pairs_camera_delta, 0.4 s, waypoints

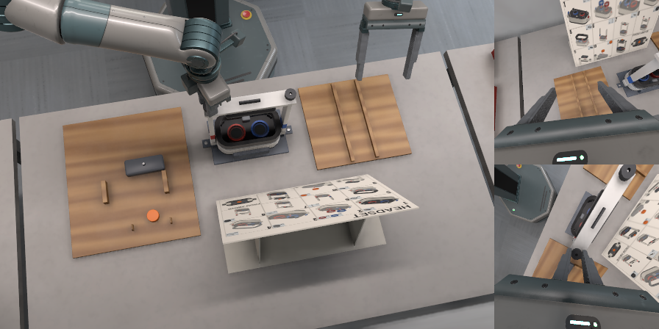R -88 -135 1065, -2 30 95, 52 82 -24, 25. L 326 -218 1118, 1 79 61, -100 4 -4, 105. Camera 1218, 2 -30 -95

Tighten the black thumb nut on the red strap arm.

R: position x=+0 y=+1 z=+1 rotation rx=-1.4 ry=+18.4 rz=+59.5 grip=-6 | L: position x=+0 y=+0 z=+0
